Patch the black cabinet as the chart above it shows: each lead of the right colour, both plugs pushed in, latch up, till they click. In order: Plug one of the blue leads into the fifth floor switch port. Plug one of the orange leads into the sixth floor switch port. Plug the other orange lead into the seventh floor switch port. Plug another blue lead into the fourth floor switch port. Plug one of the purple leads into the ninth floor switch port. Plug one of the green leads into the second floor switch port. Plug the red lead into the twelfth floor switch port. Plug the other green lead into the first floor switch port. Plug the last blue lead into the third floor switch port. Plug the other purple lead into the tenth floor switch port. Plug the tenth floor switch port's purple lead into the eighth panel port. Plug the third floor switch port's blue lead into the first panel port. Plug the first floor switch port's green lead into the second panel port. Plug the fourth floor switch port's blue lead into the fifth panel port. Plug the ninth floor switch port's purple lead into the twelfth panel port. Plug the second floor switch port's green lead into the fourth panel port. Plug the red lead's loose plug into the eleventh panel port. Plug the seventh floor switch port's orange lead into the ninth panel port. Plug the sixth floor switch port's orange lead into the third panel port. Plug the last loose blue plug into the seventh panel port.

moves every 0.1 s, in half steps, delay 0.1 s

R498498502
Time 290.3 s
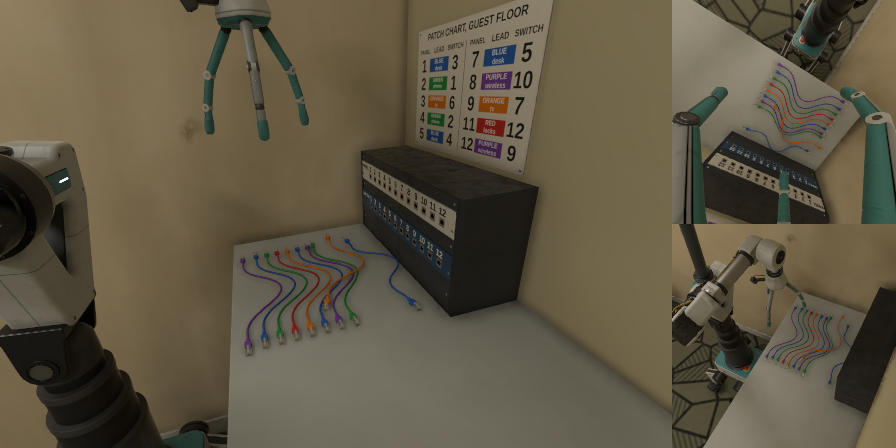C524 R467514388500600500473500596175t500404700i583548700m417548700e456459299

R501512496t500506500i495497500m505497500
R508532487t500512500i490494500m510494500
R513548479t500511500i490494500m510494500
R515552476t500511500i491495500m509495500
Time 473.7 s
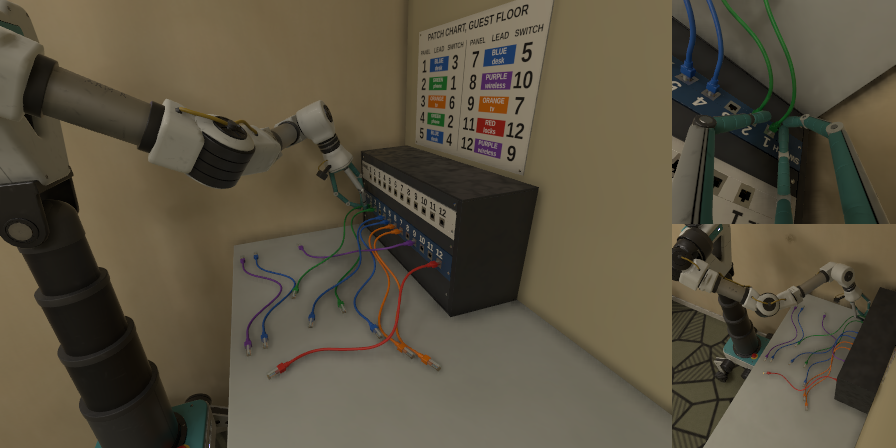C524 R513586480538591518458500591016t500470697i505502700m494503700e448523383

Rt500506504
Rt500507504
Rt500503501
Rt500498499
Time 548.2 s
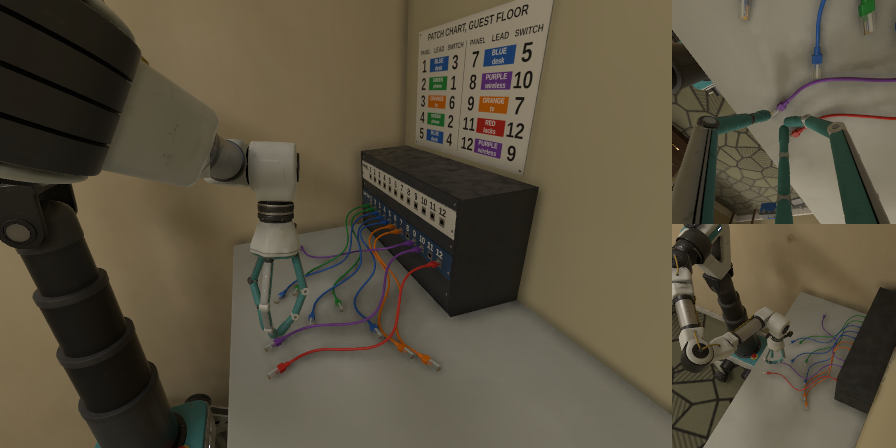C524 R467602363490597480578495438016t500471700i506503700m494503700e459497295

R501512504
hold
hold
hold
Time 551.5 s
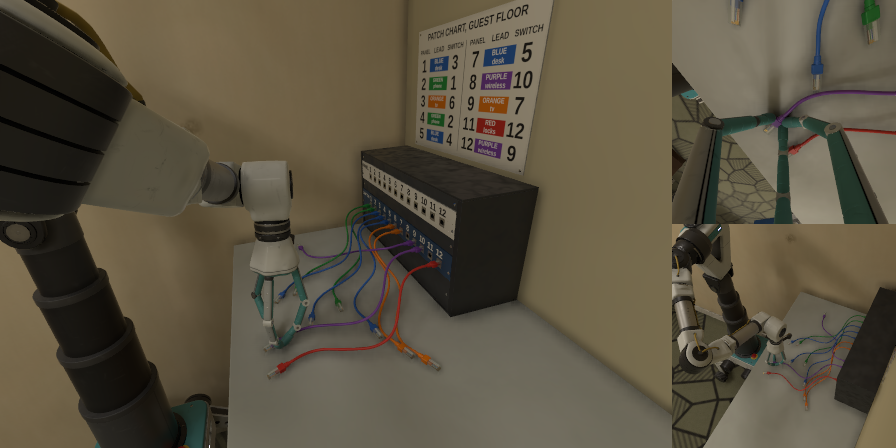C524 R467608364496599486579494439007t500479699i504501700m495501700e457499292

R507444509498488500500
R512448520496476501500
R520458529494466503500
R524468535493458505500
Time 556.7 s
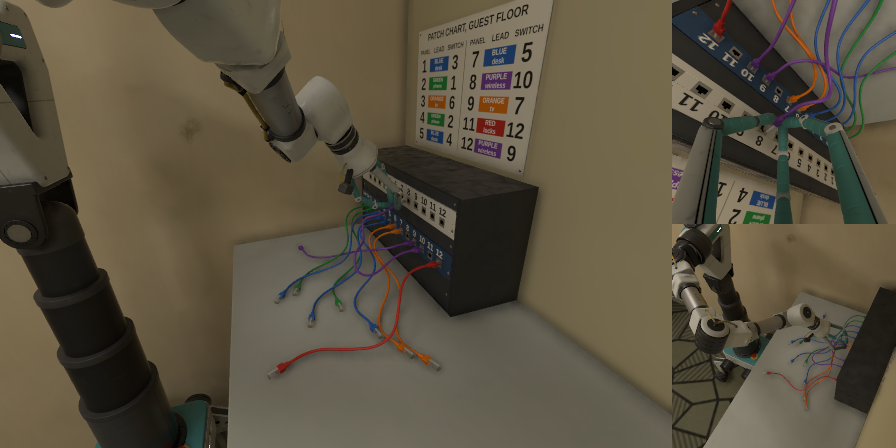C524 R526565422547577543439493579007t500479699i504501700m495501700e469471311

R513500506486480496500e504488515
R512504502e501502504
R506504497
R503506494
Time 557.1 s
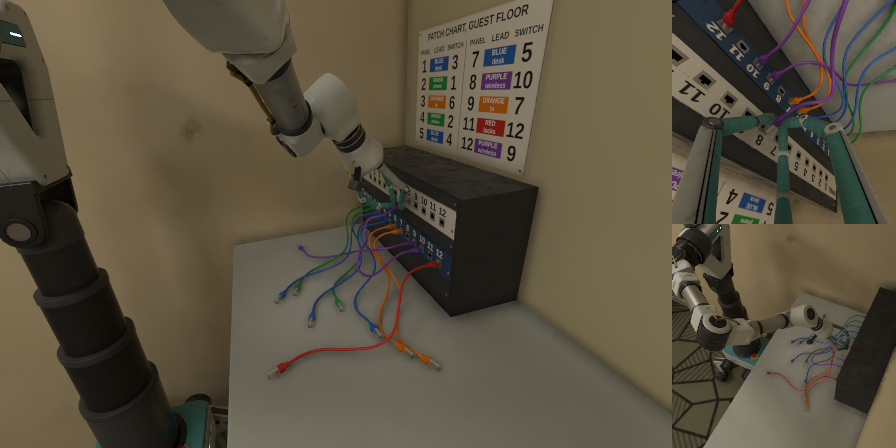C524 R528565423544579543432499573007t500479699i504501700m495501700e470469313

hold
R500502498
hold
hold
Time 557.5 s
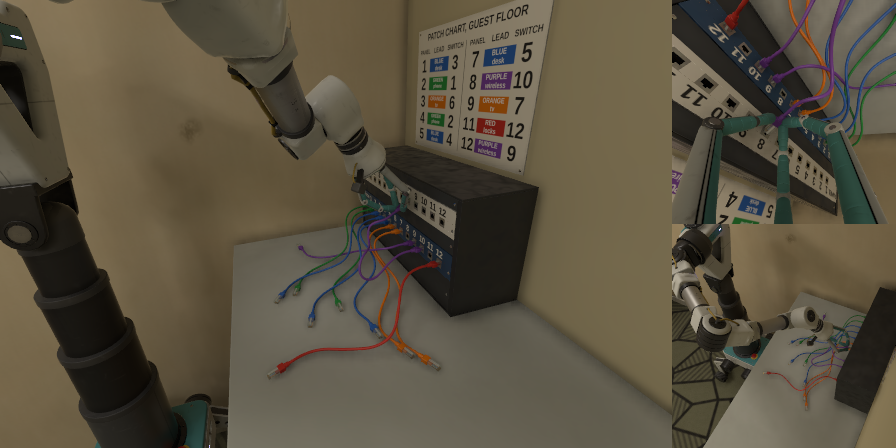C524 R529566422544579543431499573007t500479699i504501700m496501700e470470313

hold
hold
R501494504497506510500e504490517
R503492506491510519500e508474533
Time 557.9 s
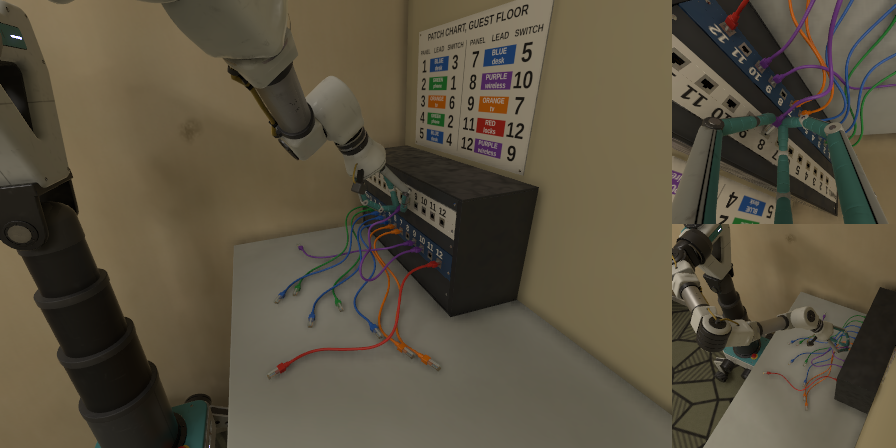C524 R529566422544579543432499573007t500479699i504501700m496501700e470470313

R505488511488514527500e511462552
R503488510488516531500e511458558
R504484513488518533500t500509497i483491492m516491492
R504484513490520533500t500510497i481490491m518490491
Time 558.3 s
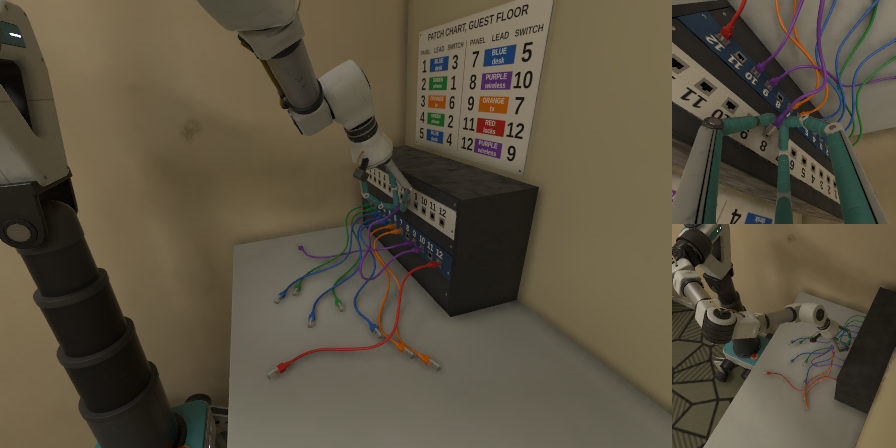C524 R529565422533588533440493579007t500480698i505501700m497502700e471463322

R506482515492522529500t500512497i479489490m520489490
R506484515495522522500
R506486515496518514500
R504490513497512506500
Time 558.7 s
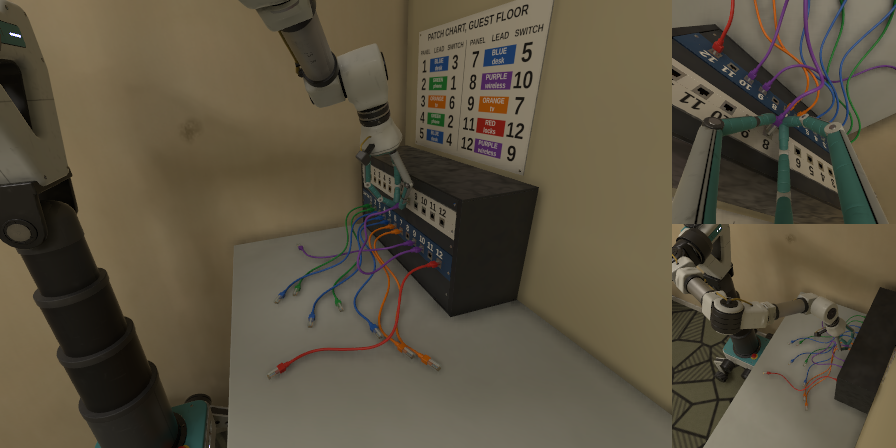C524 R529564424523594526451488586006t500480698i505501700m497501700e472460330

R505492511498508498500
R507494509501508494500
R507494507501506492500
R509492507501506492500
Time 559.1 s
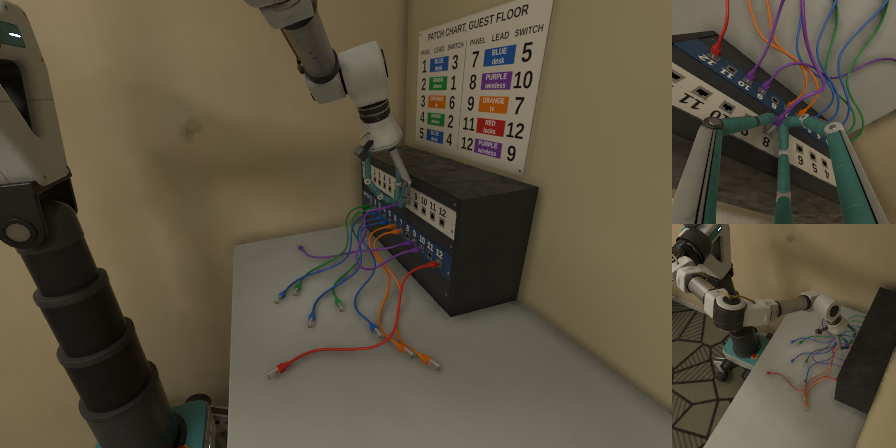C524 R530563424525594524456489589006t500479698i505501700m497501699e472460332

R507492507501504494500
hold
hold
hold
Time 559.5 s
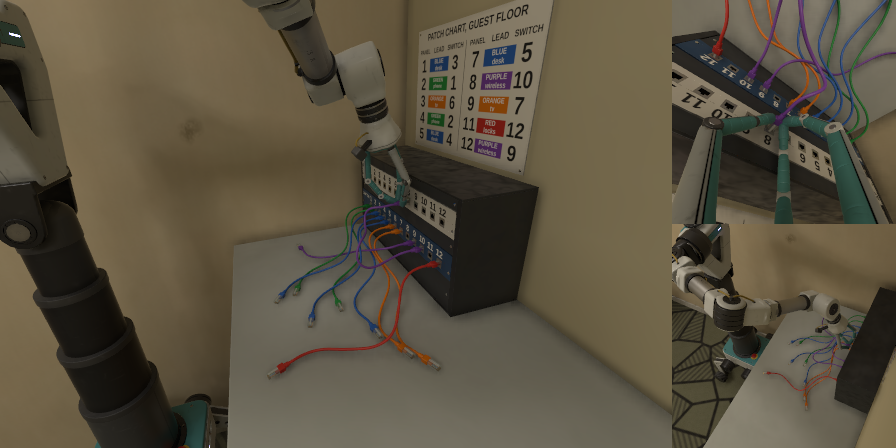C524 R530563424527593524457489590006t500479698i505501700m498501699e472459332

R501498504501502496500
R497498504501502494500
R497498504501502490500e499496494
R499498504503502490500
R503498506503500492500
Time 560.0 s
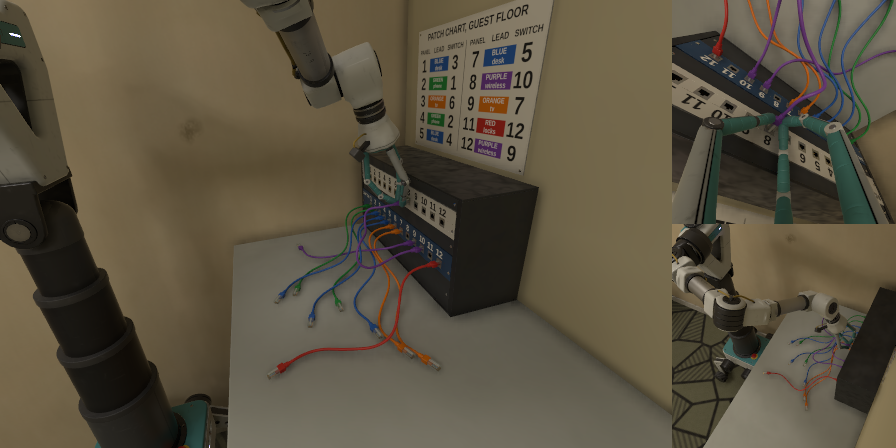C524 R530563424530592524458490590006t500479699i505501700m497501700e472459331

R507498507
hold
hold
hold
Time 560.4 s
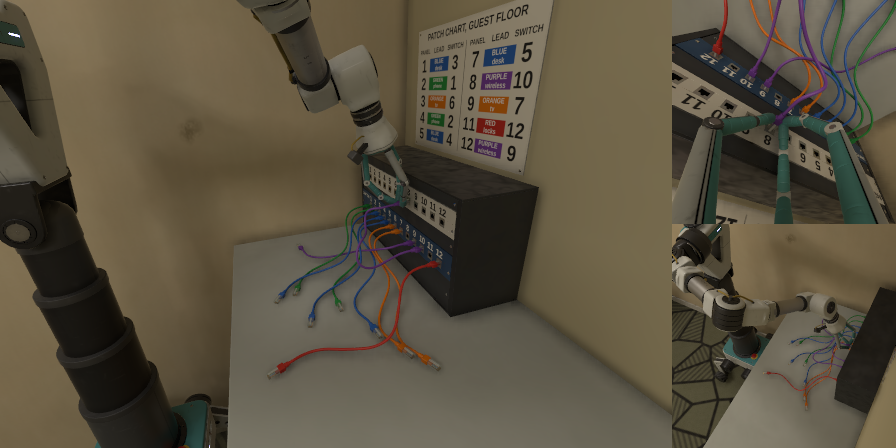C524 R531563425532592524459490590006t500479699i505501700m498501699e472459331

Rt500495500i500502499m497503500
Rt500495499
Rm497502500
Rt500494500
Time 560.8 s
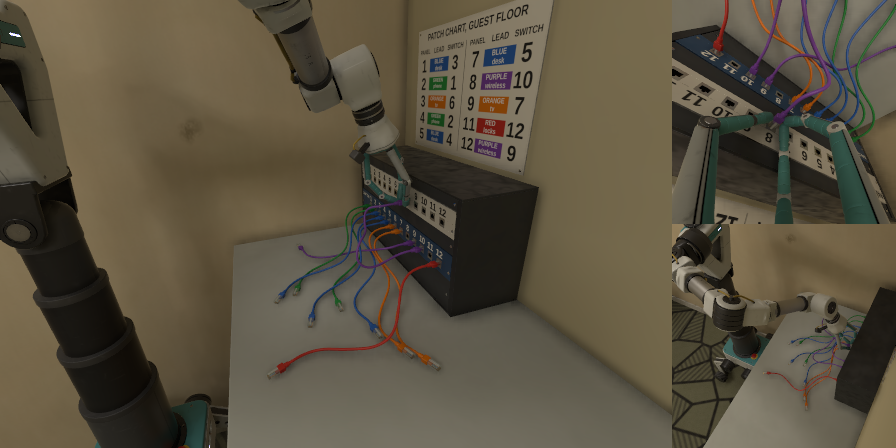C524 R532563425532591525458490590012t500475698i507503700m496502699e472459331

Rm496502502
Rt500497501m494503502
Rm493503502
Rm493503501
Ri499500500m494502501
R500498502m494501501
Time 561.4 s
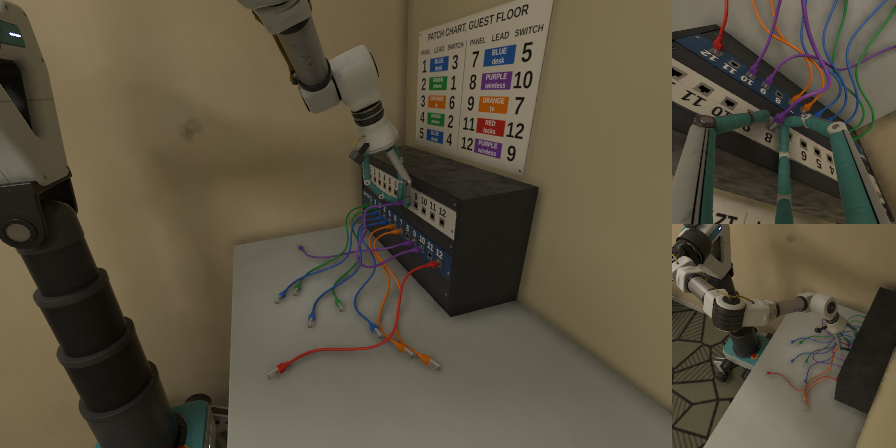C524 R531563425532591525458490590017t500470699i506503700m494504699e472459331

hold
Rm495500501
hold
Rm496499502
R494498501496500497500t500503501i496498500m504497500
R484498500493500495500
R474500495489500492500t500504500
R467498492487500490500t500505500m503499499e501508494
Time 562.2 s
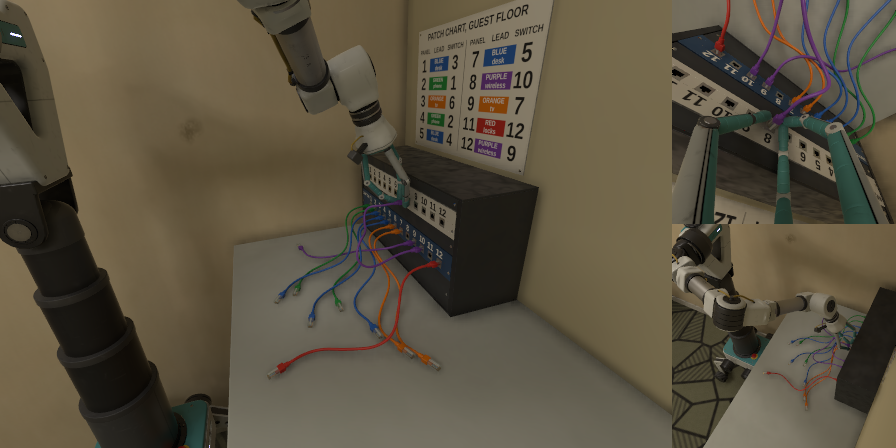C524 R530563425534591522458494590012t500473700i505502701m495502700e472458332

R469498490489500491500t500505500e502518488
Rt500505500
R490498497496500497500t500505500
Rt500505500
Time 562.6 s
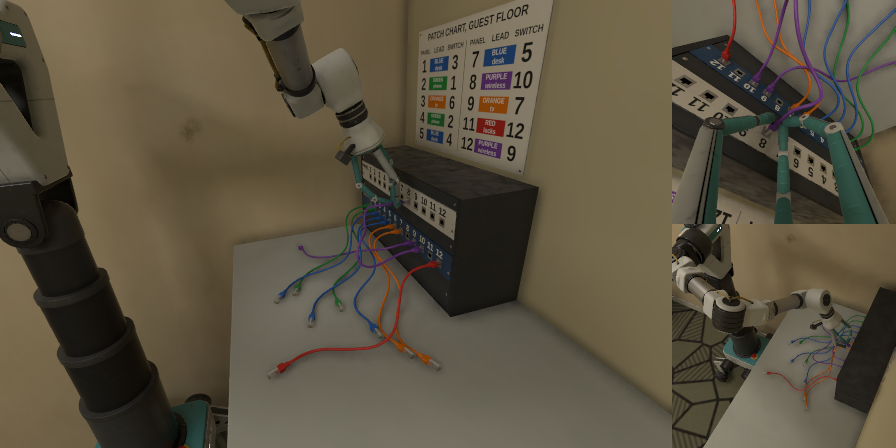C524 R527563423538591518457500590008t500479699i505502701m495502700e472460330

Rt500505500i494498499m506498499
Rt500505500
Rt500504499i492497497m507497497
R498498500t500517494i476488488m523488488
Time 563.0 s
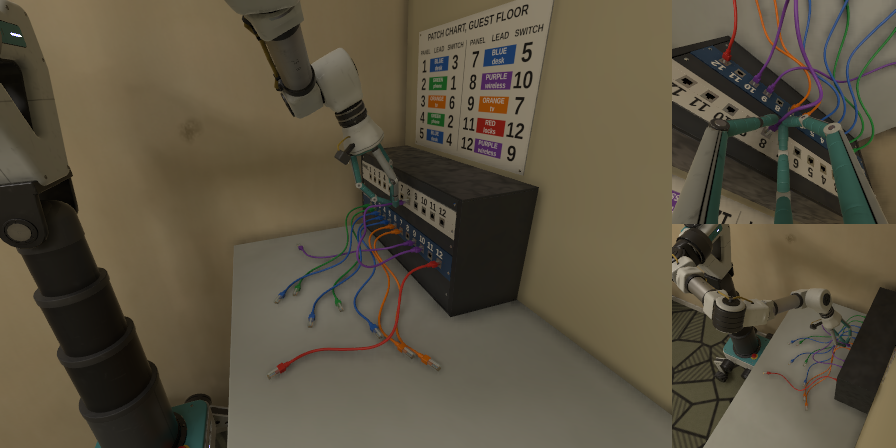C524 R527563423538591518457500590005t500484700i505502701m495501701e472460330

Rt500525490i467482481m532483482
hold
R498498502i467483481m532483482
R500498502t500528488i462480477m537481478
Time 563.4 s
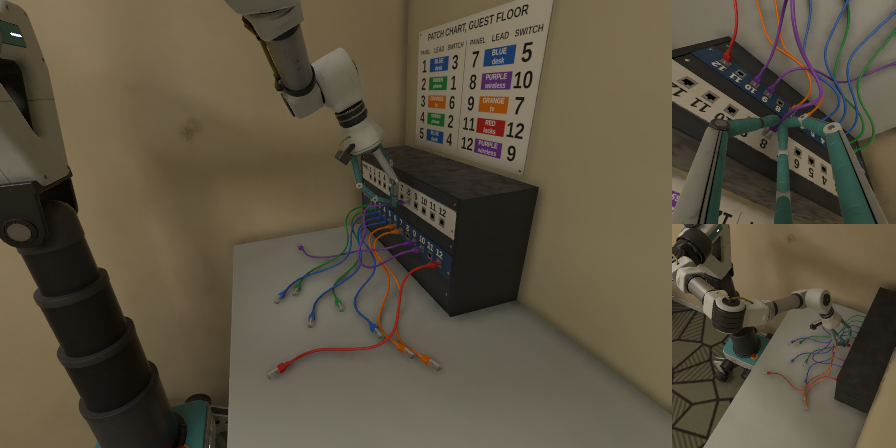C524 R527563422538591518458500591002t500486699i504500700m497500700e472460330

R502498502t500532486i458478473m541478474
R503498504t500535484i454476469m545476470
R507498505t500539481i450473464m548474465
R511496508i449473464m549474465
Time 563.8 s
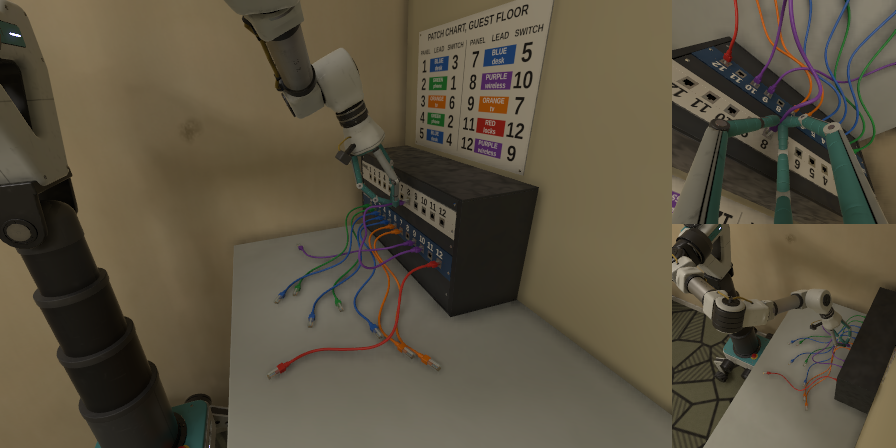C524 R527563422538591517458500591001t500486699i504500700m497500700e472460330

R515496508
R517496510t500538482i450474465m547474466
R519496511t500533485i455477471m542477472
R523494511t500528489i461480477m536480478
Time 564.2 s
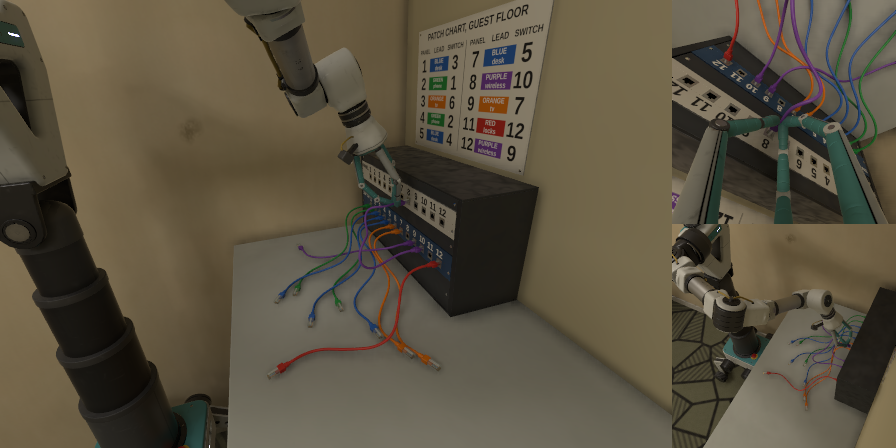C524 R528563423537591517458500591000t500486698i504500700m498500699e472461331

R527494512t500523491i467483482m530484483
R529494510t500521492i468484483m529485484
R527496510t500523491i467483482m530484483
hold
